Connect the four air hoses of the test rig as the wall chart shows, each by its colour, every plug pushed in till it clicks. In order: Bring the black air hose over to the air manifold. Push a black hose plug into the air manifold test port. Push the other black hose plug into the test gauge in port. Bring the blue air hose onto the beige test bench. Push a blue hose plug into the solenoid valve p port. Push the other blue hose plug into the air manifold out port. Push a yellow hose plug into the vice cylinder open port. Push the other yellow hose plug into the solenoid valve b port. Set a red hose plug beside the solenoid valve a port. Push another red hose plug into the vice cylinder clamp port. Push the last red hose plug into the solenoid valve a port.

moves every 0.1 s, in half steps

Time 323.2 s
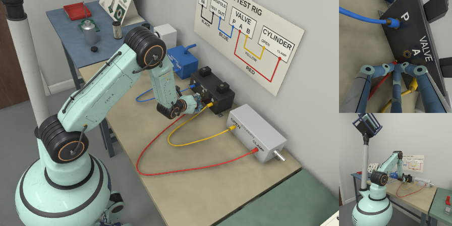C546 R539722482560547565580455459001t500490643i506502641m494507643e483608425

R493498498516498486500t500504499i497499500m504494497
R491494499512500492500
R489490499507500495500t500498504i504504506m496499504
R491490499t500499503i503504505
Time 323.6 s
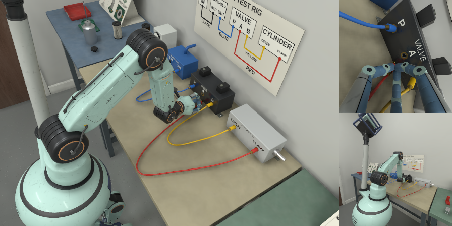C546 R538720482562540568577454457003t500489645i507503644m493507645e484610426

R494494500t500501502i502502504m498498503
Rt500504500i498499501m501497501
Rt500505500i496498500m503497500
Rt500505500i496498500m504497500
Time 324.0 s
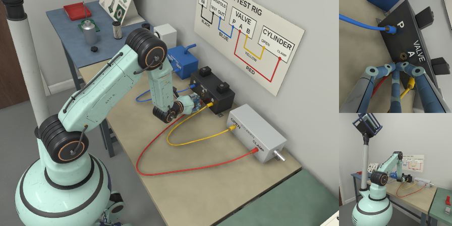C546 R537720482562539568577454457001t500492647i507504647m493505647e484610426

Rt500505500i495497500m504497500
Rt500506499i495497499m505496499
Rt500507499i493496499m506496499
Rt500492498i506503498m494503498
R502500499497500503500t500484499i513507498m487507498
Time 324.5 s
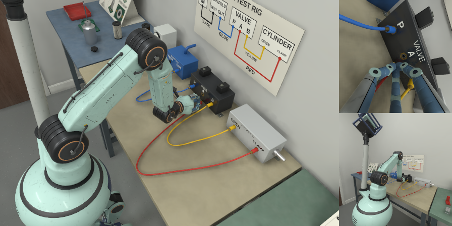C546 R537719482562539568577454456000t500493648i507504649m493505649e484610426

R504498501494500508500
R507498502491498511500t500490500m489506500
R509500501488498515500m492504500
R511500502485498518500
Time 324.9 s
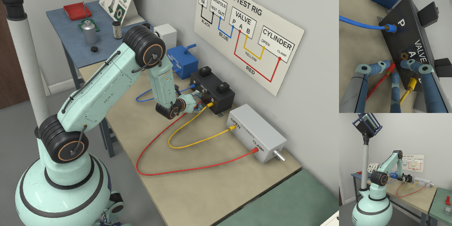C546 R538720482558548566581457460028t500478647i519511647m480511646e482606424

R513500502484496520500
R511500502485496518500m499502500
R511500502488496515500
R510502503491496511500m503502500
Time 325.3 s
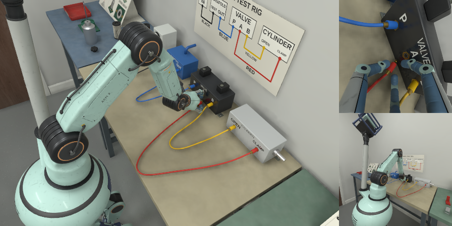C546 R540721482549562561587465465032t500477647i520511647m475511646e481602421

R510502503494498506500m504502500
R508508504497498503500m505502500
R505514502m506503500
R503518501m506503500
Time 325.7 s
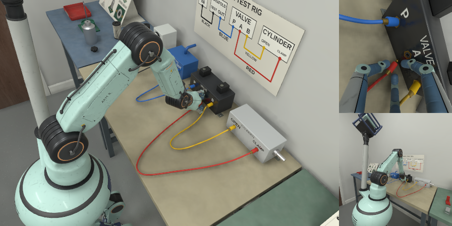C546 R541722482547566559588467466031t500477647i520511647m478511647e481603422

R503516501t500504500i497498500m506500500
R503512503t500502499i497498499m501499500
R503512503t500505498i493496497m504496498
R503512503t500508497i489494495m507493496
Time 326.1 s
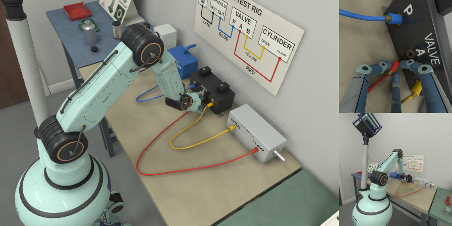C546 R541724482547565559588467466023t500481646i517510647m484512646e482604422

Rt500508497i489494495m508493496
hold
hold
R503504501502498499500t500505498i495497498m506494497
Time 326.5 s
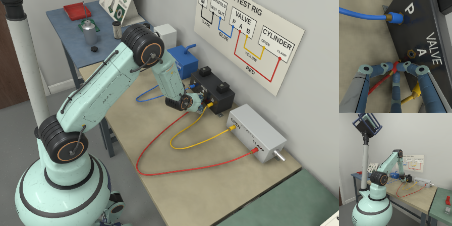C546 R541725482547565559588467466011t500485644i509506643m487510644e482605422

R500500500505498496500t500506498m507494496
R499498498512496492500i494497497
R499498496518496485500t500507497m508494496
R499500496522498484500
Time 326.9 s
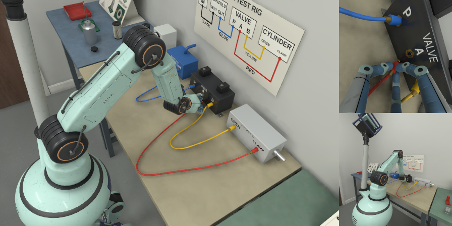C546 R540724482551558564586464465009t500485645i506504642m488509644e483606422

R497500499522498484500
R497498499520498485500t500507498i498498500m505493497
R497498499517498488500i498499500
R498492501512500492500m504495498
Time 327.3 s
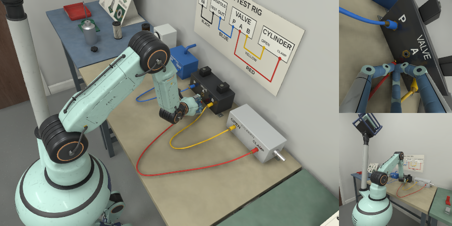C546 R540722482556543571582460460000t500490644i505502641m493506642e487611423

R496488501509500495500t500505498i496498498
R499490503t500499503i504503505m497501504
R501494502t500499503
Rt500501502i502502504m499501503
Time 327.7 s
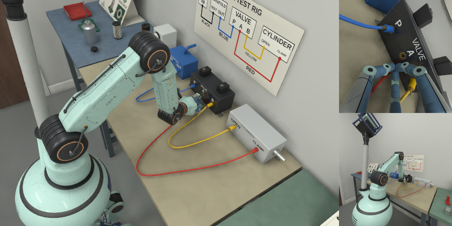C546 R539720482557540572581460458004t500490646i508504645m490505645e486611423

Rt500504500i498499501m502499501
Rt500505500i496498500m504498500
Rt500505500i496497500m504498500
Rt500505500i496497500m504498500
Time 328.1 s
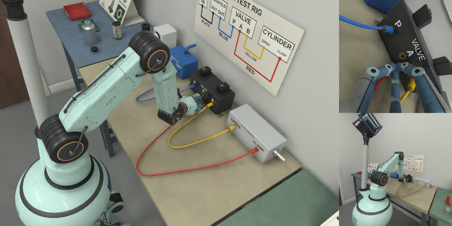C546 R539720482557539572581460458000t500493647i507505647m492504647e486611423

Rt500506499i495496499m505497499
Rt500507499i493496499m506497499
Rm507496498
Rt500506498m507496498
